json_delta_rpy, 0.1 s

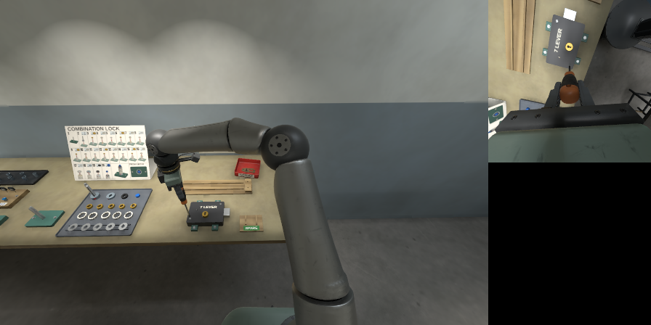R 458 395 223, 1 -2 -100, -93 -37 0, 31. Camera 17 151 749, 76 1 -65, 1 -100 0

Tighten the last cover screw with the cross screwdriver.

{"arm": {"position": {"x": -0.4, "y": 0.5, "z": -3.7}, "grip": 0.20}}
